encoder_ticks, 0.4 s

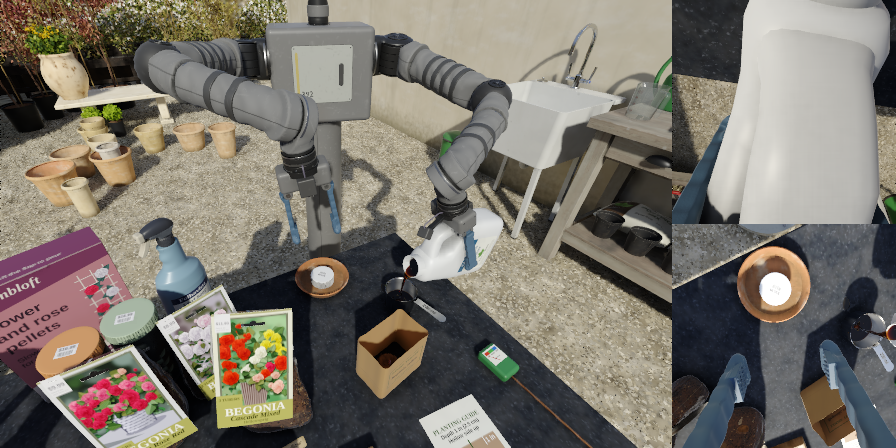R joints 99 25 -105 81 -101 90 -158, 596 -85 229, -2 13 -99, -7 99 14, 74. L joints 80 31 -94 76 -144 118 -65, 586 268 111, -11 31 -95, -95 -32 0, 89. Camera 1159 -130 658, -80 13 -59, 16 99 0
3177,2330,858,2965,902,3070,252,74,2954,2403,978,2915,405,3395,1310,89

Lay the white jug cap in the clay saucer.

3177,2330,858,2966,902,3070,252,74,2961,2401,974,2918,404,3402,1309,80
